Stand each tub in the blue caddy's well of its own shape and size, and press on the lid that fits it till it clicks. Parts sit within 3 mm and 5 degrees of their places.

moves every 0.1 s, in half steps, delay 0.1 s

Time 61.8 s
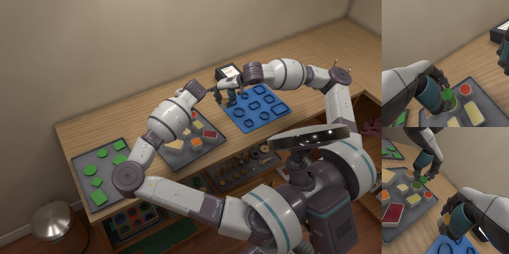C550 R537778535501600500420500560025t522535653i534579654m509582654e670756536 L490780522500600499554499416034t521471653i534417655m509418654e439747408

R570500588e573506477 L581500553
R570500588e568504476 L580500551t502493499
R569506586 L578500552
R568512585 L580502551
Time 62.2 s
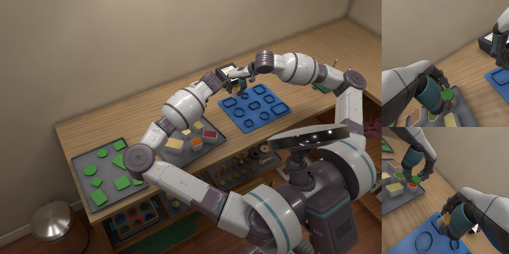C550 R552778554500600500420501560025t522535653i534579654m509582654e684758531 L507780533500600500554499416034t521471653i534417655m509418654e448745425

R565526580 L576502549e550490570
R558540572 L569502546
R541552550 L557502537
R522556527e525514487 L543504527
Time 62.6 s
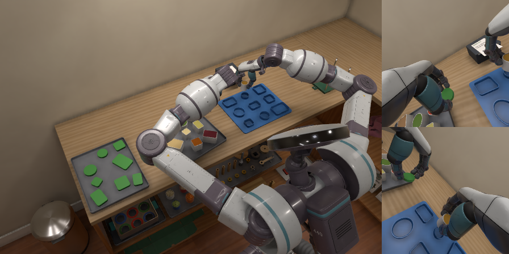C550 R565784570500600499420501560025t522535653i534579654m509582654e693762527 L523781543500600499554499416034t522472653i534417655m509418654e458744439

R508548509e513508491 L523510514
R500532500t501528490i498487496m500484494 L507514503
R499514498t500522493i498490497m500487495 L500512500
Rt500521493
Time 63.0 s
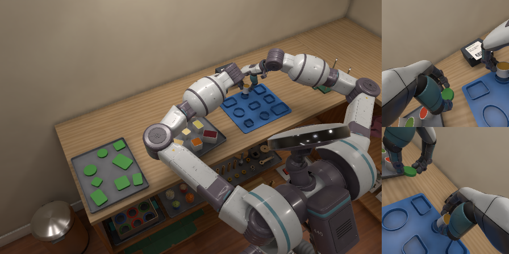C550 R566793572500600500420501560025t522535653i534579654m509582654e695763526 L527783546500600500554500416034t522472653i534417655m509418654e460745441

R500500500
hold
hold
R498508497502500499500
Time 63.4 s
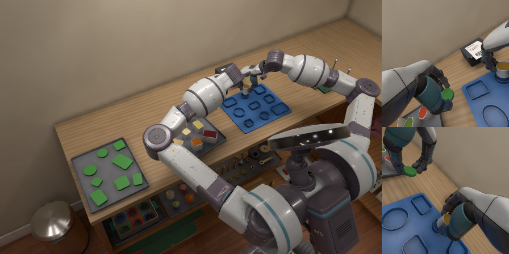C550 R567794573500600500420500560026t522534653i534579654m509582654e696763526 L527783546500600500554500416034t522472653i534417655m509418654e460745441

R500518496504500500500
R501526497
R502526499
R502524499
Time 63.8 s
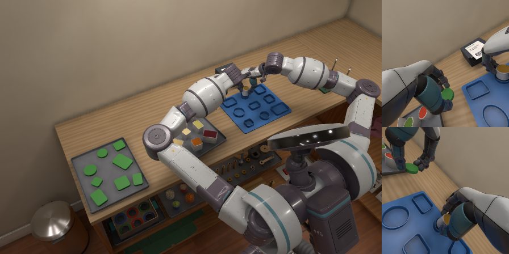C550 R566798572501600502420499560026t522534653i534579654m509582654e696765525 L527783546500600500554500416034t522472653i534417655m509418654e460745441

R500520500
R500512500t501525492i498489496m499486494
Rt500524493i498489497m499486495
Rt500522494i498491498m500487496
